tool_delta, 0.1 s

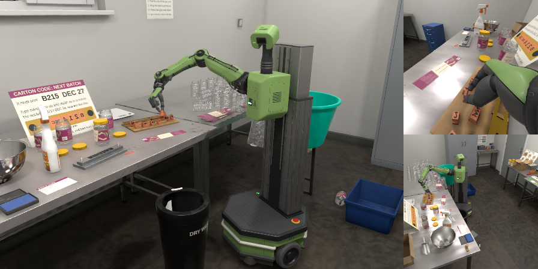R -248 525 1950, 35 88 -33, -65 -2 -76, 3, tips 15 35 124, 15 61 126, 6 44 68, -10 41 59. Base. Camera 614, 0 33 94, 100 1 0

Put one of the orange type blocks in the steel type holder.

R489507471486495501497t501516495i502485495m500500498r500501498 B500500500
